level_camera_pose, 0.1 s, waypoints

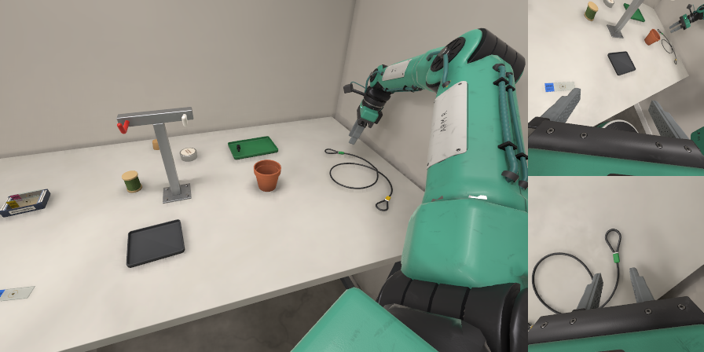R 313 425 799, -26 96 7, 26 0 96, 44. L -462 316 176, 52 57 64, 85 -44 -30, 110. Base. Head -42 37. Camera 500, 0 60 80, 100 0 0
R578606450474596507526500596044 L384579294552557564585456470110 B500500500 E500500

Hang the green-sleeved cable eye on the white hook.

R577609450474596507526500597044 B499500501 E501501
